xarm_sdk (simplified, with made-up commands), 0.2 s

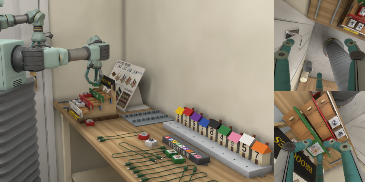R 594 -295 195, -3 3 -100, 38 93 2, 40, tips 0 -31 146, 18 10 144, -27 17 146. L 614 69 340, 0 0 -100, 0 -100 0, 142, tips 0 82 147, 71 -41 147, -71 -41 147. Base. Camera -1396 -1044 666, 94 23 -24, 24 -97 1
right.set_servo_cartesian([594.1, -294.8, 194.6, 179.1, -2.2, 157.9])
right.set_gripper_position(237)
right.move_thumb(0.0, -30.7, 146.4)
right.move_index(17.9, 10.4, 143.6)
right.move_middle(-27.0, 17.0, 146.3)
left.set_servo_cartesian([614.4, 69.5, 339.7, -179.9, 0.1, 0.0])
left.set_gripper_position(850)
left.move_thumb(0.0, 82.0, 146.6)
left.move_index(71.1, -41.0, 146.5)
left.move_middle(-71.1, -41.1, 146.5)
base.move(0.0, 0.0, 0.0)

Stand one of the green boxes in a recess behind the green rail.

right.set_servo_cartesian([643.4, -279.0, 195.9, 179.3, -1.8, 159.6])
right.set_gripper_position(145)
right.move_thumb(0.0, -24.2, 144.5)
right.move_index(18.2, 10.9, 143.3)
right.move_middle(-20.9, 7.9, 143.2)
left.set_servo_cartesian([614.3, 69.3, 339.6, -180.0, 0.1, 0.0])
base.move(0.0, 0.1, 0.0)
